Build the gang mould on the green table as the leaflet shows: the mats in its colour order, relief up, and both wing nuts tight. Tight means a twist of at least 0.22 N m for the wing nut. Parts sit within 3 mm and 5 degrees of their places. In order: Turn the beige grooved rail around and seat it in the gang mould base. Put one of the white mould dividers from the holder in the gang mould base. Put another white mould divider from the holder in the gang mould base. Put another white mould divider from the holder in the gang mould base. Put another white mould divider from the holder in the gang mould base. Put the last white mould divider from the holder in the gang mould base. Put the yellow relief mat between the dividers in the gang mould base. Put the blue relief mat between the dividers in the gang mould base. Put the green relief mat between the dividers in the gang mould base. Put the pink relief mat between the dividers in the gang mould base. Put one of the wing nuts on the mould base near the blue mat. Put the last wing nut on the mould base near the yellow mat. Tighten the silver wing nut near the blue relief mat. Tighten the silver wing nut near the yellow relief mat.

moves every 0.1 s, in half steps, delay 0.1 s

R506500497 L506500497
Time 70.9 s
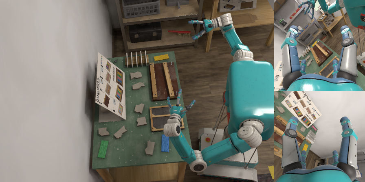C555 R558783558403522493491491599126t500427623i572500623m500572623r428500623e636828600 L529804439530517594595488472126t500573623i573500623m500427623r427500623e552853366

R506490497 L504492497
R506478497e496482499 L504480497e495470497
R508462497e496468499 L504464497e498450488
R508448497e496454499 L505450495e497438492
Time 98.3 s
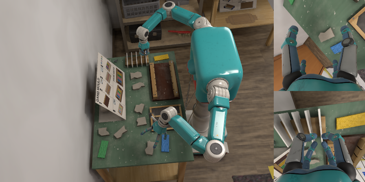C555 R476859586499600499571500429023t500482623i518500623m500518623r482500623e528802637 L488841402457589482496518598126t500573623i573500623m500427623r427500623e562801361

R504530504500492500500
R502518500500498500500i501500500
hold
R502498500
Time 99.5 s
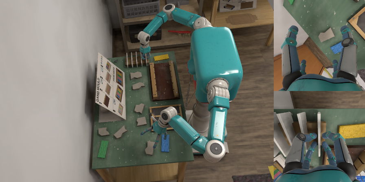C555 R477871587499600500573501432023t500482623i519500623m500518623r482500623e528808637 L488841402457589482496518598126t500573623i573500623m500427623r427500623e562801361

hold
Rt500504500i496500500m500496500r504500500
Rt500505500i495500500m500495500r505500500
Rt500505500i495500500m500495500r505500500
Rt500505500i495500500m500495500r506500500
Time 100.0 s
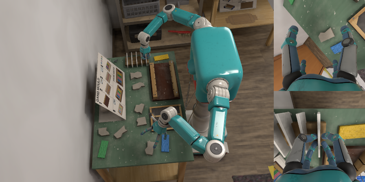C555 R477871587499600500573501432015t500486623i515500623m500514623r486500623e528808637 L488841402457589482496518598126t500573623i573500623m500427623r427500623e562801361

Rt500505500i495500500m500495500r506500500
Rt500505500i495500500m500495500
Rt500507496i490500494m500489494r511500494
Rt500518487i474500480m500473480r527500480
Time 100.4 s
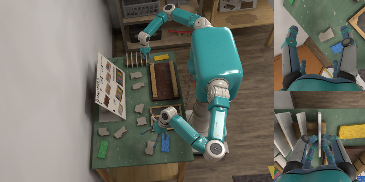C555 R477871587499600500573501432008t500490623i511500623m500511623r490500623e528807637 L488841402457589482496518598126t500573623i573500623m500427623r427500623e562801361

Rt500524481i467500471m500466470r534500470
Rt500521484i471500476m500470475r530500475
Rt500523482i468500472m500467470r533500470
Rt500524481i466500469m500465467r535500467
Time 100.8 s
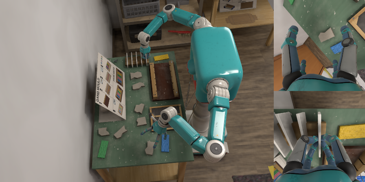C555 R477871587499600500573501432005t500491622i510500622m500510622r491500623e528807637 L488841402457589482496518598126t500573623i573500623m500427623r427500623e562801361

Rt500525480i465500467m500464465r536500465
hold
hold
R500496500
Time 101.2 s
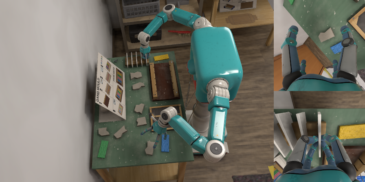C555 R477871587499600500573501432005t500492622i510500622m500510622r491500623e528808637 L488841402457589482496518598126t500573623i573500623m500427623r427500623e562801361

hold
hold
hold
R500476500e498482502
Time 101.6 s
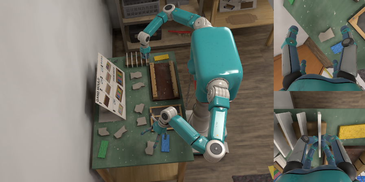C555 R477871587499600500573501432005t500492622i510500622m500510622r491500623e528807637 L488841402457589482496518598126t500573623i573500623m500427623r427500623e562801361

R500454502
R500440502
R502436498
R505434491498504504500
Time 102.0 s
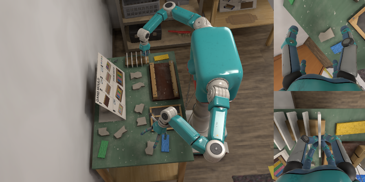C555 R476858587499600500573501432005t500492622i510500622m500510622r491500623e528801638 L488841402457589482496518598126t500573623i573500623m500427623r427500623e562801361

R510440481497510508500
R520452462494522517500
R528466441491532525500
R534472424485540532500
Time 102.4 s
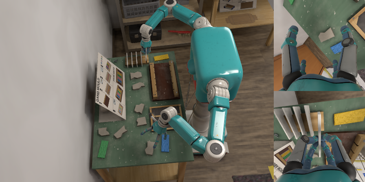C555 R480849579486599497562506422005t500492622i510500622m500510622r491500623e529798639 L488841402457589482496518598126t500573623i573500623m500427623r427500623e562801361

R539474415480546534500
R540476409475550531500
R542478405471550525500
R541482399465550514500
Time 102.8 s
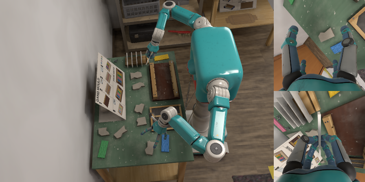C555 R487845559462592489530501405005t500492622i510500622m500510622r491500623e525802634 L488841402457589482496518598126t500573623i573500623m500427623r427500623e562801361

R543486397464550504500
R543494397467550492500
R541502397471550479500
R539510399481552470500e443532384
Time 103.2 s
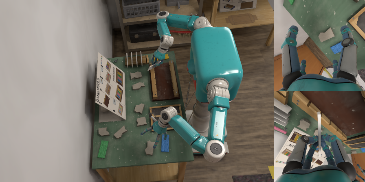C555 R496844536461590482493478403005t500492622i510500622m500510622r491500623e512812616 L488841402457589482496518598126t500573623i573500623m500427623r427500623e562801361

R537516401490550465500t500524481i466501469r536501464e446500381
R536518405500548462500e453468385
R534520412506546461500e463456387
R530518422508542467500e477476402
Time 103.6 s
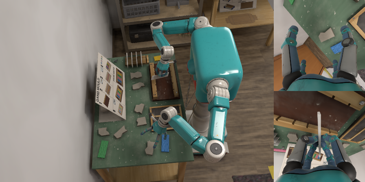C555 R504848516482598491453484413005t500492622i510500622m500510622r491500622e502808591 L488841402457589482496518598126t500573623i573500623m500427623r427500623e562801361

R525516435509536473500
R519518454508526479500
R513520468504518485500
R508524483501510494500
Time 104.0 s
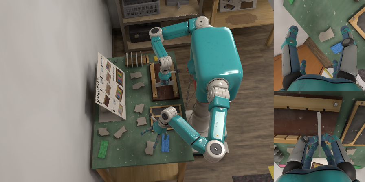C555 R509853505498600499434498425005t500492622i510500622m500510622r491500622e501810576 L488842402457589482496518598126t500573623i573500623m500427623r427500623e562801361

R505526491502504498500
R502526498
R502522500
R502514500498500500500
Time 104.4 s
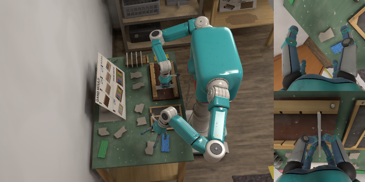C555 R509859504499600500432499426005t500492622i510500622m500510622r491500622e502813575 L488841402457589482496518598126t500573623i573500623m500427623r427500623e562801361

R502506500
R500502500i466501469m500464464
hold
hold
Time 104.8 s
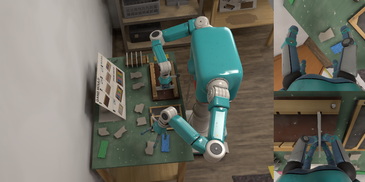C555 R509860504499600499432499426005t500492622i510500622m500510622r491500622e502814575 L488841402457589482496518598126t500573623i573500623m500427623r427500623e562801361

Ri466501469r536501463
hold
hold
R500498498496502498500
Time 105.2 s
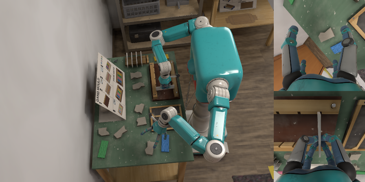C555 R509860504499600499432499426005t500492622i510500622m500510622r491500622e502814575 L488841402457589482496518598126t500573623i573500623m500427623r427500623e562801361

R500500498494504497500i466501468m500464463r536501463
R500500498494502499500
hold
R502498500498500500500
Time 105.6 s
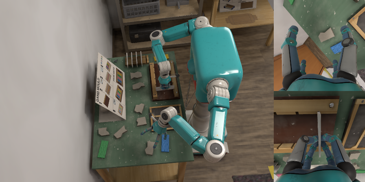C555 R509861503500600495431497427005t500492622i510500622m500510622r491500622e502815577 L488841402457589482496518598126t500573623i573500623m500427623r427500623e562801361

Ri465501469m500463463r536501463
R500498500i465501469r537501463
R500498500i465501468r537501462
Ri466501469r536501463
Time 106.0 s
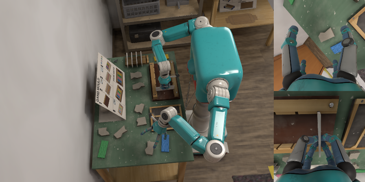C555 R509861503500600495431497427005t500492622i510500622m500510622r491500622e503815577 L488841402457589482496518598126t500573623i573500623m500427623r427500623e562801361

Ri466501469r536501463
Ri466501469r536501463
R502498500i466501469r536501463
Ri466501469r536501463
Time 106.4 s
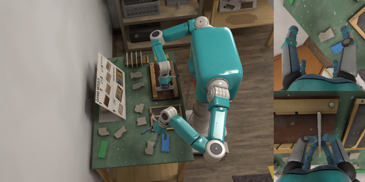C555 R509861503500600495431497427005t500492622i510500622m500510622r491500622e503815577 L488841402457589482496518598126t500573623i573500623m500427623r427500623e562801361

Ri466501469r536501463
R500500500i466501469r536501463
R500502500i466501469r536501463
R502502500i466501469r536501463
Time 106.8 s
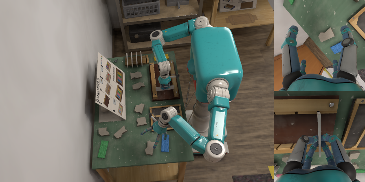C555 R509861503500600495431497427005t500492622i510500622m500510622r491500622e503816577 L488841402457589482496518598126t500573623i573500623m500427623r427500623e562801361

R502502500i466501469r536501463
R502504500i466501469r536501463
R502506502i466501469r536501463
R502506502i466502469r536501462
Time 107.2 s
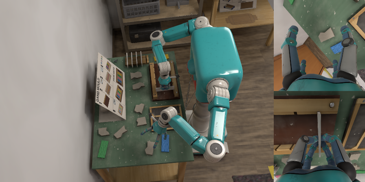C555 R509863503500600495431497427005t500492622i510500622m500510622r491500622e503816577 L488841402457589482496518598126t500573623i573500623m500427623r427500623e562801361

R500506500i466502469r536501462
R500506500i466502469r536501462
R502508500i466502469r536501462
R502508500i466502469r537501462
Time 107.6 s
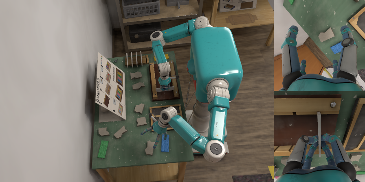C555 R509865503500600495431497427005t500492622i510500622m500510622r491500622e503817578 L488841402457589482496518598126t500573623i573500623m500427623r427500623e562801361

R502506500i466502469m500463462r537501462
R502506500i466502469r537501462
R500508500i466502469r537501462
R500508500i466502469r537501462
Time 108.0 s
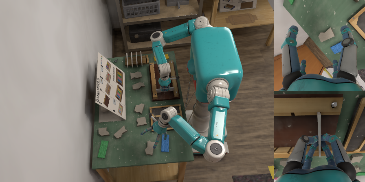C555 R509867503500600495431497427005t500492622i510500622m500510622r491500622e504818578 L488841402457589482496518598126t500573623i573500623m500427623r427500623e562801361

R502506500i466502469r537501462
R502504500i466502469r537502462
R502502500t500523482i466502469r537502462
Ri466502469r537502462
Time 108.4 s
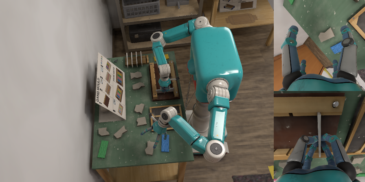C555 R509869503500600495431497427005t500492622i510500622m500510622r491500622e504819578 L488841402457589482496518598126t500573623i573500623m500427623r427500623e562801361

Ri466502469r537502462
Ri466502469r537502462
R500498500500500498500t500518487i472502478m500469473r531502473
Rt500507496i489501494m500488493r512501493
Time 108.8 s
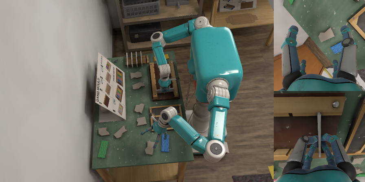C555 R509869503501600495431497427005t500491622i510500622m500510622r491500622e504819578 L488841402457589482496518598126t500573623i573500623m500427623r427500623e562801361

Rt500499500i501500500m500501500r499500500
Rt500498500i502500500m500502500r498500500
Rt500497500i503500500m500503500r497500500
Rt500497500i503500500m500504500r496500500
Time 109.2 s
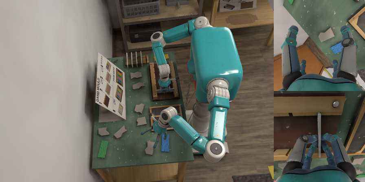C555 R509869503501600495431497427011t500488622i512500622m500513623r488500623e504819578 L488841402457589482496518598126t500573623i573500623m500427623r427500623e562801361

Rt500494500i506500500m500506500r492500500
Rt500493500i506500500m500506500
Rt500496500i504500500m500504500r496500500
Rt500498501i502500501
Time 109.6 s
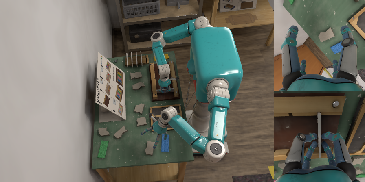C555 R509869503501600495431497428024t500481622i518500622m500518623r482500623e504819578 L488841402457589482496518598126t500573623i573500623m500427623r427500623e562801361

R502494500
R502476500
R500458502500502502500
R499446508498504504500
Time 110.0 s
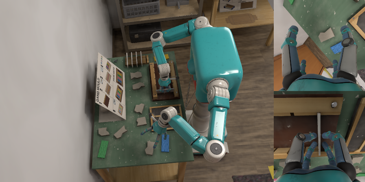C555 R509864503501600495431497428025t500481623i519500623m500519623r482500623e503817578 L488842402457589482496518598126t500573623i573500623m500427623r427500623e562801361

R494442517497508506500
R484452538493520513500
R474466557488532521500
R466472576481540528500
